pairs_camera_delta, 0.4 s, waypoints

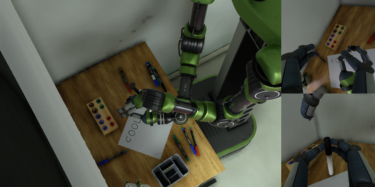R -47 37 1954, -81 -54 22, 58 -75 30, 11, tips 0 -15 145, 12 13 146, -12 14 146. L -63 58 1837, -65 32 69, 49 -52 70, 70, tips 0 44 146, 12 -43 147, -12 -43 147. Base. Camera 1962, -1 -36 -93

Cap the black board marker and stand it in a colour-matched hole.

R: position x=-1 y=-5 z=-14 rotation rx=+0.1 ry=-0.2 rz=-0.5 grip=-11 thumb thumb_x=+0 thumb_y=+19 thumb_z=-9 index index_x=+0 index_y=-16 index_z=-8 middle middle_x=+0 middle_y=-15 middle_z=-6 | L: position x=+37 y=+60 z=-24 rotation rx=-21.7 ry=-2.5 rz=+29.5 grip=+1 thumb thumb_x=+0 thumb_y=+0 thumb_z=+0 index index_x=+0 index_y=+0 index_z=+0 middle middle_x=+0 middle_y=+0 middle_z=+0 | base forward=+0 left=+0 turn_left=+0.0
